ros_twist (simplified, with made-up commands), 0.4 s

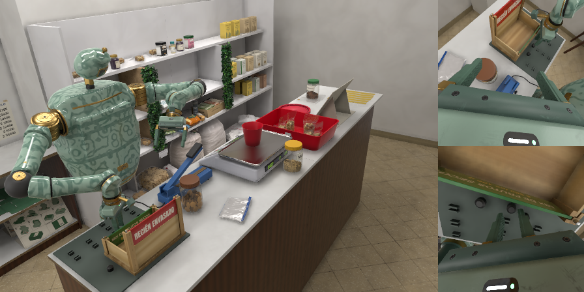R 375 -224 66, 1 -1 -100, 50 -87 1, 28. L 388 90 307, 31 -62 -72, -90 -45 0, 110. Base. Camera 1396 -816 942, -56 70 -44, 79 61 -5

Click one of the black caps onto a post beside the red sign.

right_twist: {linear: {x: 0.002, y: -0.003, z: -0.078}, angular: {x: 0.00, y: 0.00, z: 0.00}}
right_gripper: {position: 0.037}
left_twist: {linear: {x: 0.000, y: 0.000, z: 0.000}, angular: {x: 0.00, y: 0.00, z: 0.00}}
left_gripper: {position: 0.110}
cmd_vel: {linear: {x: 0.000, y: 0.000}, angular: {z: 0.000}}
